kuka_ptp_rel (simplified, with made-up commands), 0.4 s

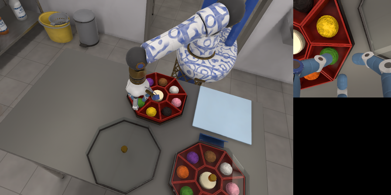R joints -7 48 -53 87 41 68 -1, 523 -220 93, -2 4 -100, 61 -79 -4, 37, tips 0 -26 146, 23 14 146, -22 13 146. Torso joints 534. Base. Camera 937 -99 757, -55 -11 -83, -30 95 7

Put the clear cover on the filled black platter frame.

PTP_REL {A1 2.30, A2 6.67, A3 1.54, A4 -15.14, A5 4.87, A6 1.73, A7 17.00}
GRIP(39.1)
SET_thumb({thumb_x 0.0, thumb_y 0.4, thumb_z 0.1})
SET_index({index_x 0.3, index_y -0.3, index_z 0.3})
SET_middle({middle_x 0.5, middle_y 0.8, middle_z 0.1})
